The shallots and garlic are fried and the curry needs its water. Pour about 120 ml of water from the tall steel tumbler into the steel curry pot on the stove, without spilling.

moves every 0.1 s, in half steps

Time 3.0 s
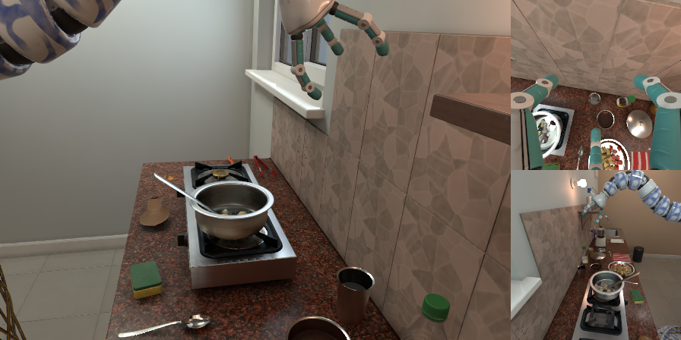C522 R538515408566573518494529405121t500432647i559534646m441534646e435497386

R517494482517542500500
R511494488510526500500
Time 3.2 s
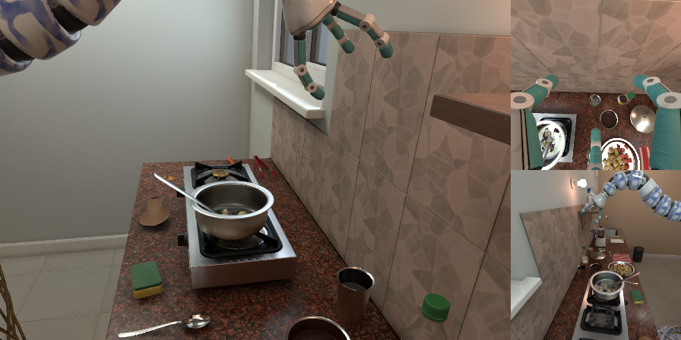C522 R540515407568572514484534407121t500432647i559534646m441534646e434496388

hold
hold
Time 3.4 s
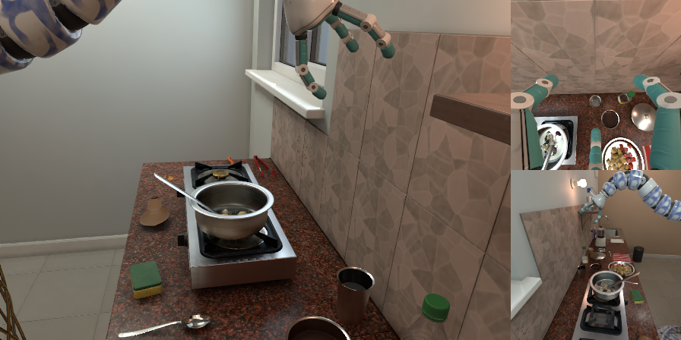C522 R540515406568572513480535408121t500432647i559534646m441534646e434496389

hold
hold
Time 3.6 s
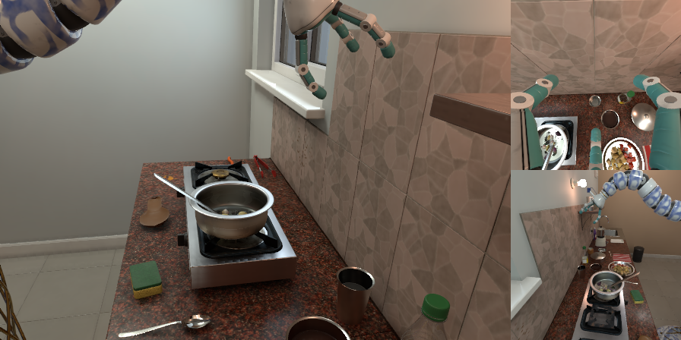C522 R540515406568572512480535408121t500432647i559534646m441534646e434496389

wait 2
R494498501
R494496501
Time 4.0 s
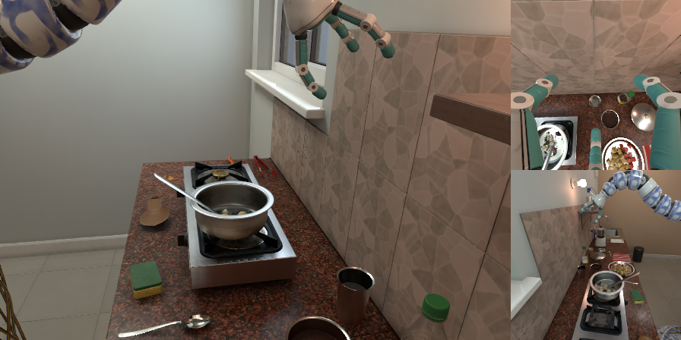C522 R540515406568572512480535408121t500432647i559534646m441534646e434496389

hold
hold
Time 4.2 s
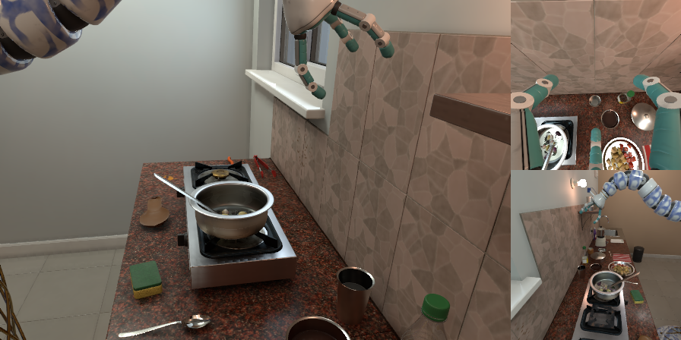C522 R540515406568572512480535408121t500432647i559534646m441534646e434496389

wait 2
R497500501
R497504501e500506500
